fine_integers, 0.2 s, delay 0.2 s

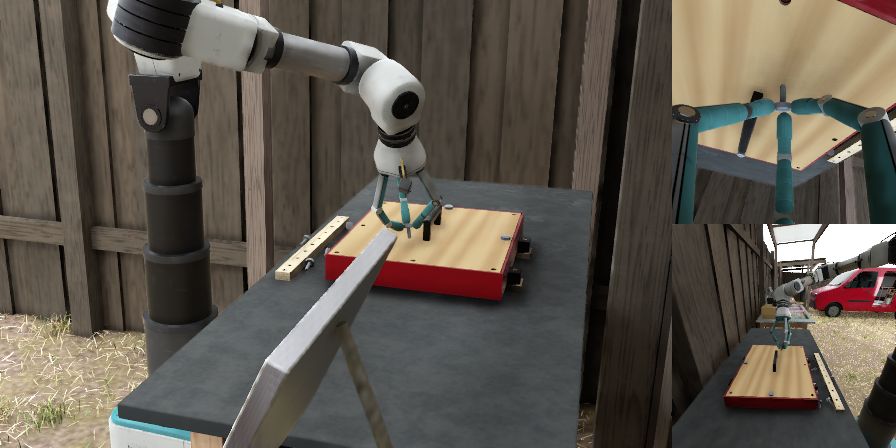R 531 -90 103, -4 53 -85, -99 11 12, 10, tips 0 -17 199, 13 7 199, -3 2 198. Base. Camera 882 -1418 521, -33 90 -30, 94 34 0
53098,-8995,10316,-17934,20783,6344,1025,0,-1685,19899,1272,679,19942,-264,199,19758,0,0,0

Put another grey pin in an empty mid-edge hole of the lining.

56444,-16641,10225,-14137,20403,11729,0,0,-1405,19817,927,231,19786,-230,187,19724,-8,26,-1
